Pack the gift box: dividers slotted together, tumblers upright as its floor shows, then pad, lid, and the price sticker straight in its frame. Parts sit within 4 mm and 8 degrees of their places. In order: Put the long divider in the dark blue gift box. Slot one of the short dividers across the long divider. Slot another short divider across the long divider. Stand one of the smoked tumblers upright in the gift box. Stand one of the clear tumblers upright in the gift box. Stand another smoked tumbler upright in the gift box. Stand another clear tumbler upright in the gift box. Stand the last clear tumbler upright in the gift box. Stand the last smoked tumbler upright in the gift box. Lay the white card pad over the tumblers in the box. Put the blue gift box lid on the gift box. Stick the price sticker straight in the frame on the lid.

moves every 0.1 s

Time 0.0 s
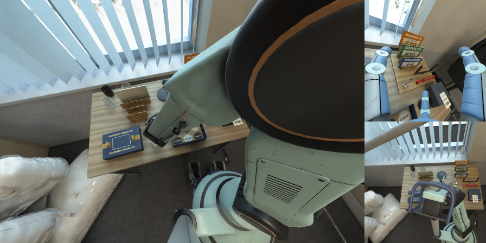C565 R506601338541523588591495459142t500418647i571541647m429541647e521512269

hold
B500501500
B499503498
B498507496
B497511494
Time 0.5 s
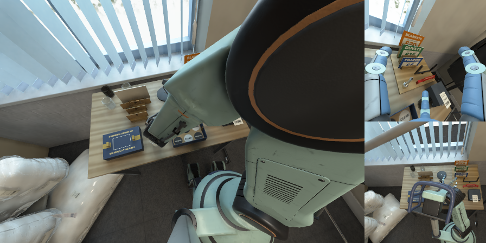C565 R506601338541523588591495459142t500418647i571541647m429541647e520512269

B496514493
B496517491
B495520490
B494523488
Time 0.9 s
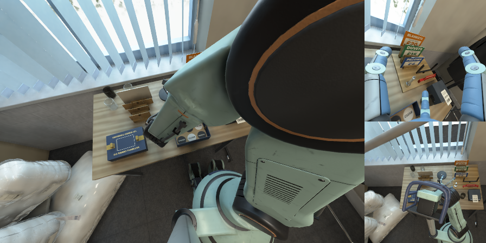C565 R506601338541523588591495459142t500418647i571541647m429541647e520512268

B493526486
B493528485
B492530484
B492532483
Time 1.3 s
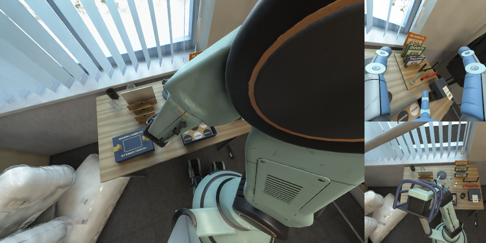C565 R506601338541523588591495459142t500418647i571541647m429541647e521512269

B491534482
B491537481
B490538480
B490538480
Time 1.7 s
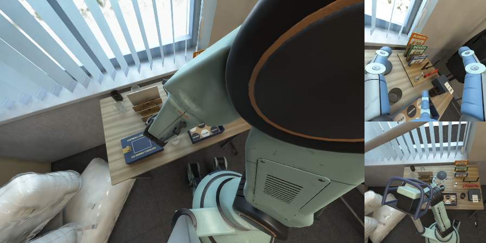C565 R506601338541523588591495459142t500418647i571541647m429541647e521512269

B490539479
B490539479
B490539480
B491538480
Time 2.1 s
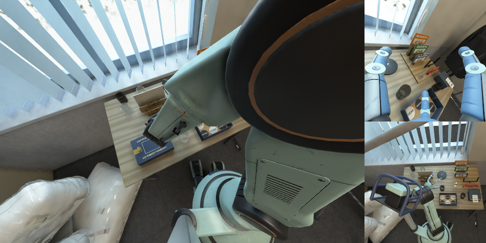C565 R506601338541523588591495459142t500418647i571541647m429541647e519512268

B491537480
B491537480
B491536481
B491534482
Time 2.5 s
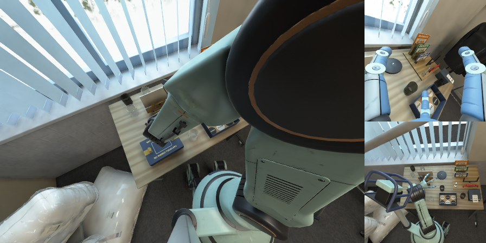C565 R506601338541523588591495459142t500418647i571541647m429541647e521512269

B491533483
B492530485
B493528485
B493525486
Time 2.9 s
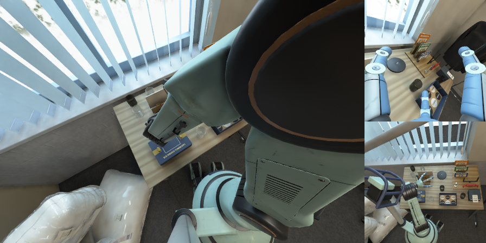C565 R506601338541523588591495459142t500418647i571541647m429541647e521512269

B494522488
B495520490
B496517491
B497513493
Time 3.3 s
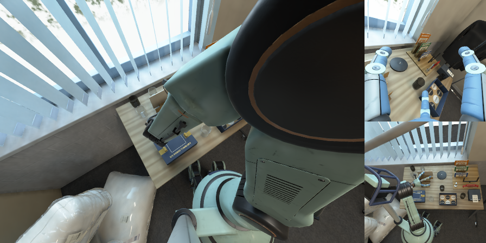C565 R506601338541523588591495459142t500418647i571541647m429541647e521512269

B497510495
B498507497
hold
hold
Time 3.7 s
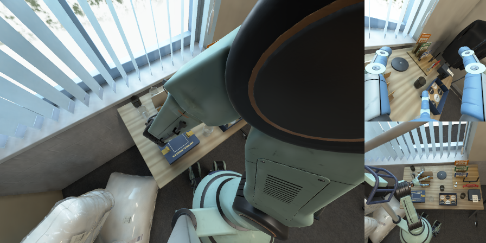C565 R506601338541523588591495459142t500418647i571541647m429541647e521512269

hold
hold
hold
R498498501501504506500t500508500i493496500m507496500
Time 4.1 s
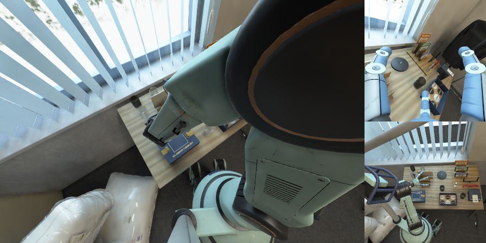C565 R506601338541523588591495459142t500418647i571541647m429541647e521512269

R496496503503508514500t500512500i490494500m510494500
R493495505505513522500t500511500i490494500m510494500
R491496506507517528500t500509499i491495499m509495499
R490496507507520531500t500506500i491495500m509495500
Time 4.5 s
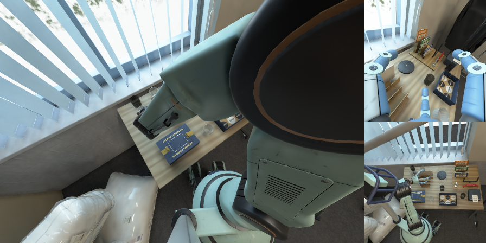C565 R503600340548531582579525444121t500431647i559534647m441534647e521511269

R490496507508522532500t500505500i490495500m510495500
R490496507508522532500t500505500i490494500m510494500
R490496507508523532500t500507500i490494500m510494500
R491495507508524531500t500508500i490494500m510494500
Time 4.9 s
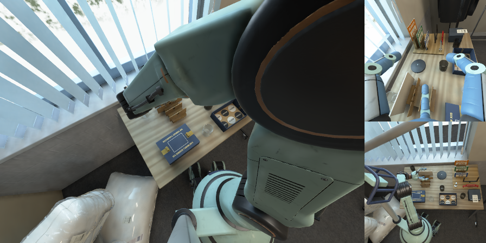C565 R499598342555548569534562429098t500439647i547527647m453527647e522511269

R491496507508524530500t500508500i490494500m510494500
R491496507508526530500t500508500i490494500m510494500
R491496507507527530500t500508500i490494500m510494500
R491496507507527529500t500509500i489494500m511494500
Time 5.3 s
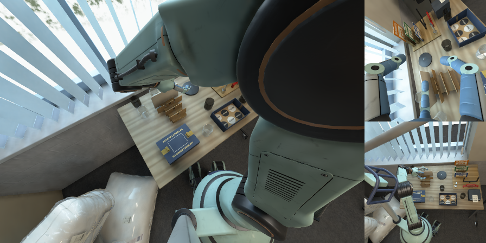C565 R495597345553566554476572436074t500449647i536521647m464521647e524511270

R491496507506527527500t500511500i489494500m511494500
R491497507506528526500t500512500i489494500m511494500
R491499507505528525500t500512500i489494500m511494500
R491500507504529524500t500512500i495497500m505497500
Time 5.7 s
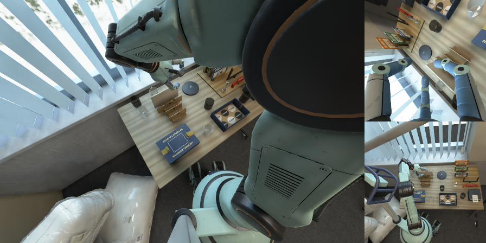C565 R491596348543581540426557463045t500462647i523514647m477514647e525512272

R492500507504529523500t500513500i495497500m505497500
R492500507503529522500t500513500
R492500507502529521500t500503499i493496498m507496498
R491500507501530520500t500509496i485491493m515491493
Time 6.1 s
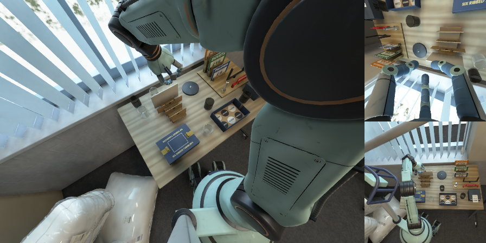C565 R486596350528592528404528504028t500476647i518511647m482511647e527512275

R491500507500531520500t500503500i500500499m500500499
R492501507499531519500i504502502m496502502
R492502507498531518500i508504503
R492505507497531517500m496502502
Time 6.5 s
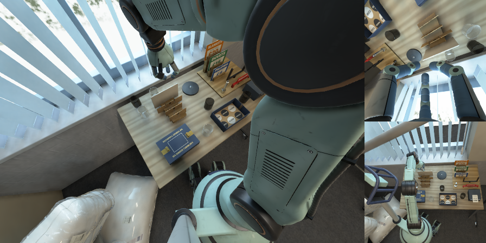C565 R482597353511598517413501549024t500479647i517510646m483510646e528513278

R492511506495530515500
R493522506494525511500
R495533504492518505500
R497537503492512501500
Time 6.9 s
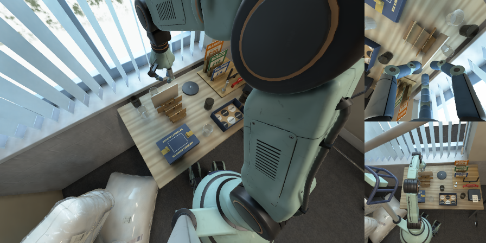C565 R479606355499600506438495578026t500479647i518510646m482510647e526517284

R498535502494506499500
R500532500497503500500
R500530499
R500529499
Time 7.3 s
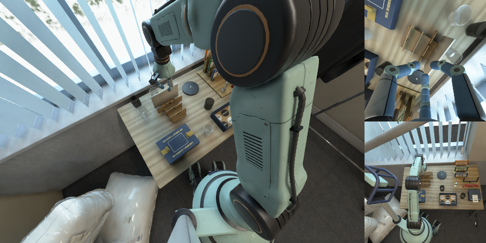C565 R478619356500600500443500582026t500479647i518510646m482510647e523523290

R500528500
R500528500
R500529500
R500528499
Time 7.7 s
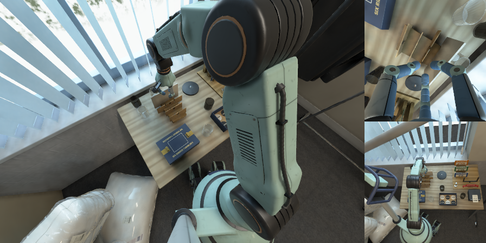C565 R478633356500600500443500582026t500479647i518510646m482510647e521527294

R500526500
R501520500
R501513500
R500506500
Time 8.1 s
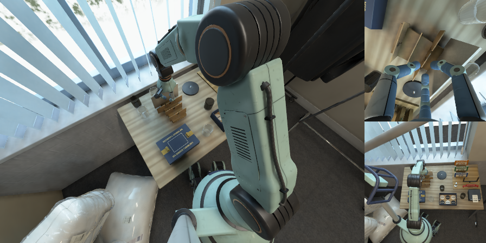C565 R479642356500600500443500582026t500479647i518510646m482510647e519530297

hold
R500500500
hold
hold
hold
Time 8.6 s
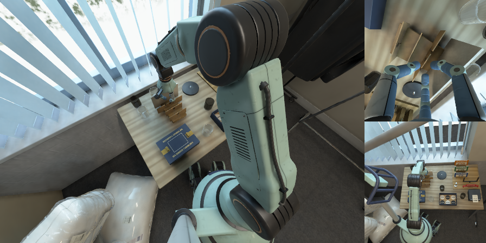C565 R478643356500600500443500582026t500479647i518510646m482510647e519531297

R500510503t500505500i496498500m505497500
R500521505500500499500
R500526504t500505500m505497500
R500525502t500505500i496498500m505497499
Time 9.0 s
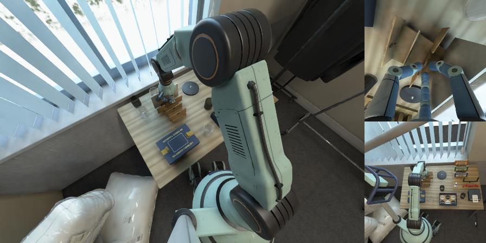C565 R478650357501600500443501582017t500484647i515508646m486508647e517535300

R501521501t500505500i496498500m505497499
R501514501t500505500i496498500m505497500
R500506500t500505500i496498500m504498500
Rt500505500i496498500m504498500
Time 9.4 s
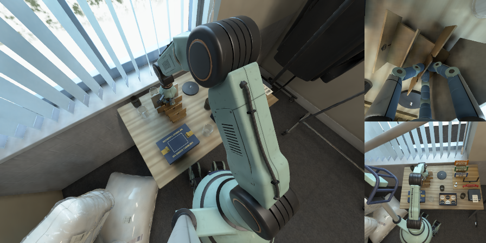C565 R479656357501600500443500582006t500490647i511506647m491506647e515538303

Rt500500499i496498500m499500500
Rt500499499i495497500m499500499
hold
hold
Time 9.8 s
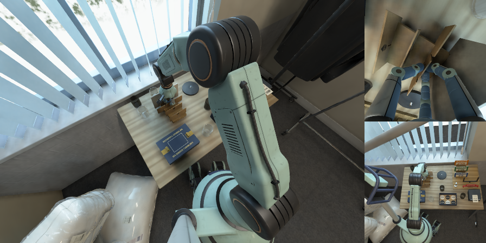C565 R479656357501600500443500582005t500488647i507505647m491506646e515538303

R500488500t500507497i494496496m507495497
R501475500t500512494i489492491m513492492
R505465499t500515492i484490488m517489489
R512461498
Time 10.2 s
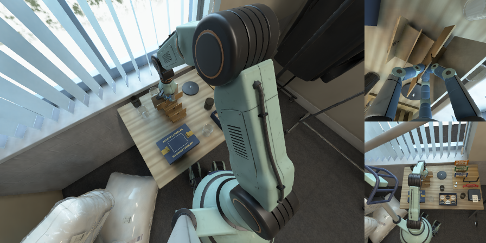C565 R480645357500600500443500582000t500491646i505504646m494504645e518533299

R527465495
R541472492i486490489m515491490
R552483490
R558492489
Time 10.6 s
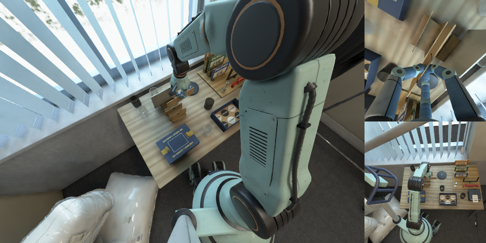C565 R499635353500600500443500582000t500491646i505504646m494504645e529522292

R562497488499501500500
R562499488
R561500488
R561501488
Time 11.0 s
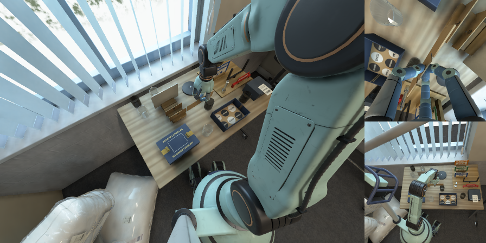C565 R526634348500600500444500583000t500491646i506504646m494504645e540515285

R560503489
R562504489
R562505488
R559505489500500500500
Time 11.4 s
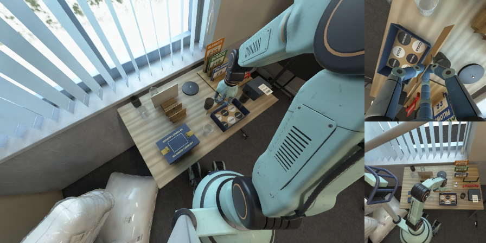C565 R553636343500600500444500583000t500491646i506504646m494504645e549513282

R554506490
R545507492
R528507495
R514507497
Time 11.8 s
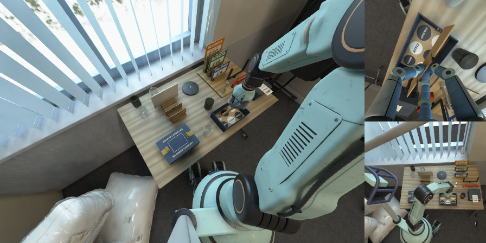C565 R570639340500600500444500583000t500491646i506504646m494504645e555513282

R504504499
hold
R500500501
hold
hold
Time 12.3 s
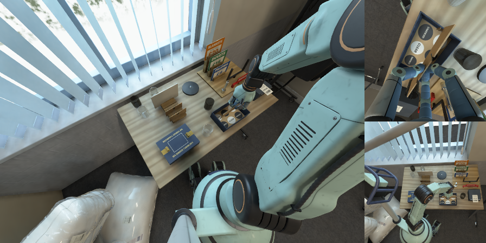C565 R570640340500600500444500583000t500491646i506504646m494504645e556513283

R500500500
Ri487489490
hold
R500501500
R501504500498501501500
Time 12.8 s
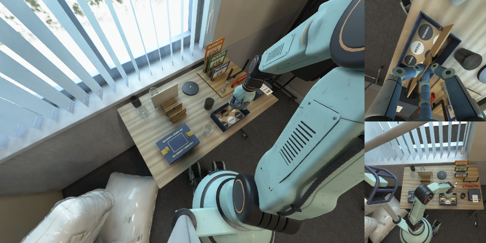C565 R570640340500600500444500583000t500491646i506504646m494504645e556513283

R503507500497502502500
R503507500497502503500
R502506499498502502500
R501505500
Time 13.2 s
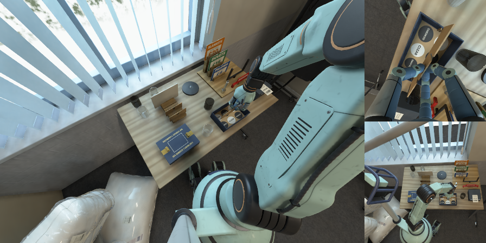C565 R571643339497600496446502584000t500491646i506504646m494504645e557516287

R500505500
R501503501
R501502501
R502501501
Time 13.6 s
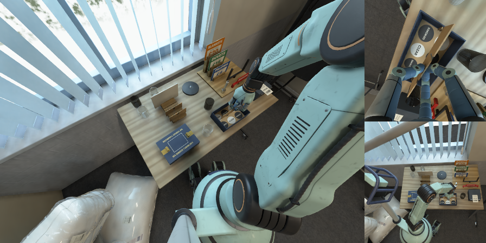C565 R572644340497600496446502584000t500491646i506504646m494504645e558516288

R502501501
R501502501
R499503500501500498500
R498505499502500497500
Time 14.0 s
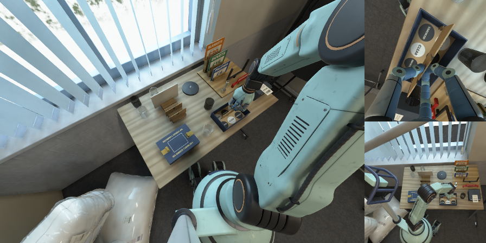C565 R572645340499600497446502584000t500491646i506503646m494504645e558517288

R498506499502500497500
R499509499
R499513499
R499515499
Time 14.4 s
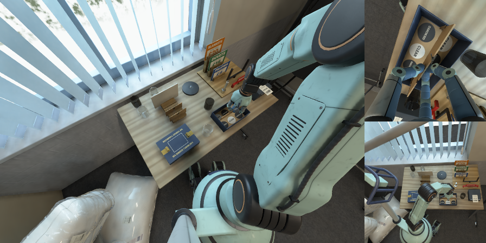C565 R571650340501600498446502584000t500491646i506504646m494504645e557518290

R500516500
R501516500
R500515500
R500511500t499514492
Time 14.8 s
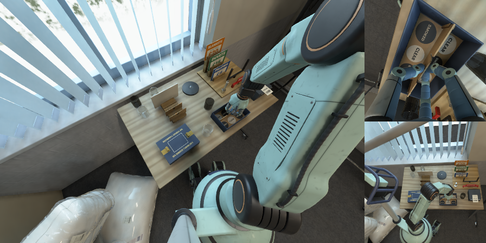C565 R571657340501600498446502584000t500491646i506504646m494504645e558522295

R500507500
hold
R500501500
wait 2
Rt500507497i493495496m508495496
Rt500501500i499500500m501500500
Rt500498500i502501500m498501500
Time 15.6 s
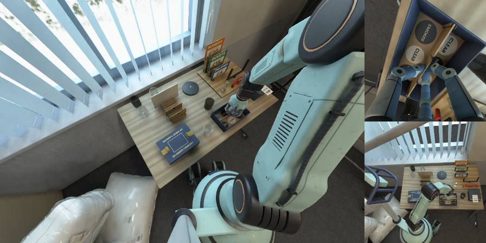C565 R572658340501600498446502584000t500490646i506504646m494504645e559522296

Rt500496499i504502499m496502499
Rt500489500i510505500m491504500
Rt500489500i510505500m490505501
Rt500493501
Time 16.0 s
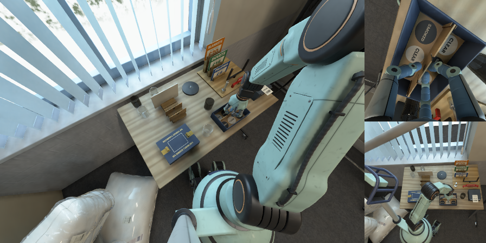C565 R572658340501600498446502584018t500480646i514508646m487508645e559523296

Rt500499500m495502501
R500495501t500501500
R499486501
R497476501
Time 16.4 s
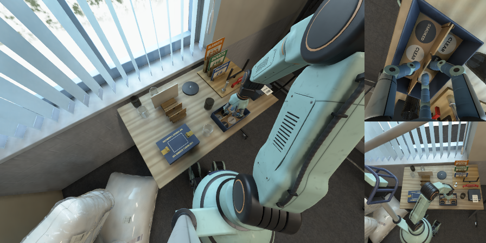C565 R571655340501600498446502584025t500479647i517510646m482510646e558521294

R495469501501500500500
R483472501504499500500
R463482501509499501500
R448491501511500502500
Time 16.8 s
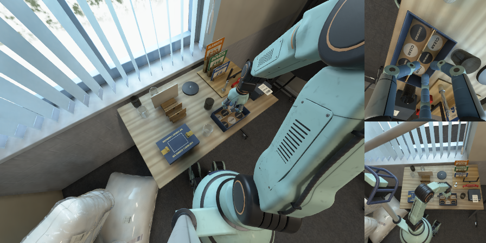C565 R563644341500600505446496584025t500479647i518510646m482510646e553514284

R443495501510499502500
R443498501507499502500
R443500502505499502500
R442501502502499501500
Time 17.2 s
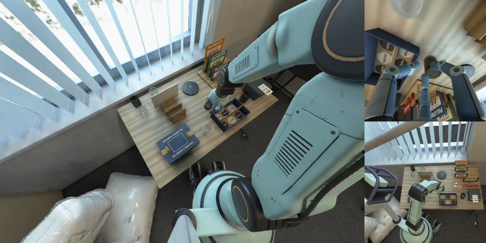C565 R538643342498599517445485582025t500479647i518510646m482510646e546512280

R442502502498499500500
R442502503495499500500
R441503504492500499500
R447504503491500499500
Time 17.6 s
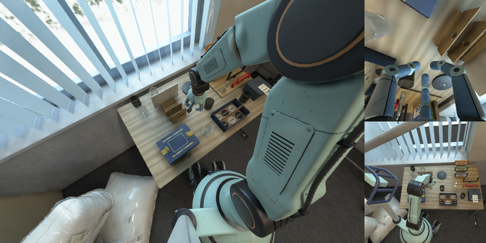C565 R512643343499599510444491583025t500479647i518510646m482510646e536516285

R456505503491499499500
R469505502493499500500
R484506501
R494505500499500501500
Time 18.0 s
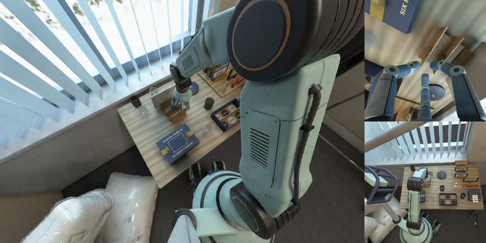C565 R498646343501600501443500582025t500479647i518510646m482510646e528521291

hold
hold
hold
hold
hold
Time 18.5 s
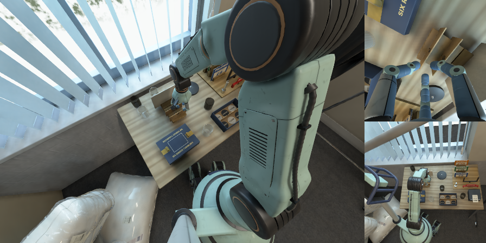C565 R497646343500600500443500583025t500479647i518510646m482510646e528522291

R500508500t500505500i497498500m504498500
R500516500
R500520500t500505500i497498500m504498500
R500519500t500505500i496498500m504498500
